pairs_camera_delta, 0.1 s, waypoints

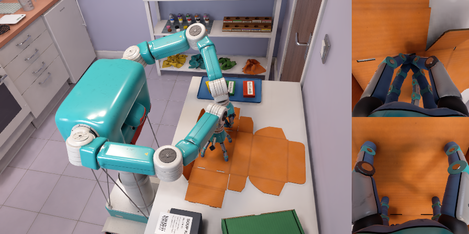R 179 135 1198, 11 70 71, -48 -59 66, 126, tips 0 -73 123, 72 0 123, 0 73 123, -73 0 123. L 242 33 1250, 31 73 61, 85 -51 17, 1, tips 0 8 123, 8 0 124, 0 -7 123, -8 0 124. Base. Camera 973, -11 -70 -71

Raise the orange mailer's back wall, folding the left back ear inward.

R: position x=+0 y=+12 z=+11 rotation rx=-0.4 ry=+0.0 rz=-0.1 thumb thumb_x=+0 thumb_y=-1 thumb_z=+0 index index_x=+3 index_y=+0 index_z=-1 middle middle_x=+0 middle_y=+2 middle_z=+0 ring ring_x=-1 ring_y=+0 ring_z=+0 | L: position x=+8 y=-15 z=-15 rotation rx=-0.7 ry=-2.7 rz=+2.8 grip=+12 thumb thumb_x=+0 thumb_y=+5 thumb_z=+0 index index_x=+6 index_y=+0 index_z=-1 middle middle_x=+0 middle_y=-7 middle_z=+0 ring ring_x=-5 ring_y=+0 ring_z=-1 | base forward=+0 left=+0 turn_left=+0.0
